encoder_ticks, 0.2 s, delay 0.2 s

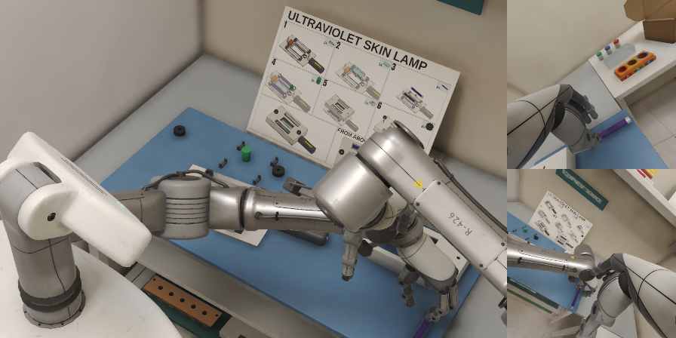R joints 73 64 -39 130 -109 102 -107, 488 -172 367, 0 0 -100, 100 0 0, 104, tips 9 -10 133, 25 112 135, 7 113 135, -11 113 131. L joints 65 0 -53 63 66 -63 -22, 641 -229 98, -1 1 -100, -10 99 1, 26, tips 15 -30 134, 26 -72 135, 7 -72 135, -11 -44 71. Torso joints 815. Base. Camera -280 -513 1315, 58 42 -70, 60 -80 2
2881,2779,1601,3523,811,3208,836,104,9,-10,133,25,112,135,7,113,135,-11,113,131,2787,2047,1441,2766,2801,1329,1801,26,15,-30,134,26,-72,135,7,-72,135,-11,-44,71,815,0,0,2048

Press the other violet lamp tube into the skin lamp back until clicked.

2880,2778,1601,3523,811,3207,836,104,9,-10,133,25,112,135,7,113,135,-11,113,131,2812,2025,1423,2707,2849,1356,1740,27,15,-30,134,26,-72,135,7,-72,135,-11,-44,70,815,0,0,2048
